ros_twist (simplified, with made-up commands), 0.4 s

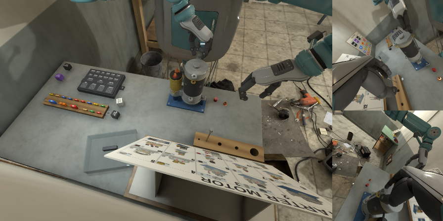R 339 57 253, 0 1 -100, 35 94 1, 10, tips 15 29 124, 15 65 126, 7 43 70. L 495 249 262, 0 0 -100, -24 97 0, 36, tips 15 -21 124, 24 -72 125, 6 -72 125. Base. Camera 847 83 668, -49 -16 -85, -26 97 -4

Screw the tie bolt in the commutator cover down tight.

right_twist: {linear: {x: 0.003, y: 0.001, z: 0.000}, angular: {x: 0.01, y: -0.01, z: 1.73}}
right_gripper: {position: 0.009}
right_thumb: {thumb_x: 0.000, thumb_y: 0.000, thumb_z: 0.000}
right_index: {index_x: 0.001, index_y: -0.004, index_z: 0.000}
right_middle: {middle_x: -0.002, middle_y: 0.000, middle_z: 0.006}
left_twist: {linear: {x: 0.000, y: 0.000, z: 0.000}, angular: {x: 0.00, y: 0.00, z: 0.00}}
left_gripper: {position: 0.036}
left_thumb: {thumb_x: 0.000, thumb_y: 0.000, thumb_z: 0.000}
left_index: {index_x: 0.000, index_y: 0.000, index_z: 0.000}
left_middle: {middle_x: 0.000, middle_y: 0.000, middle_z: 0.000}
cmd_vel: {linear: {x: 0.000, y: 0.000}, angular: {z: 0.000}}
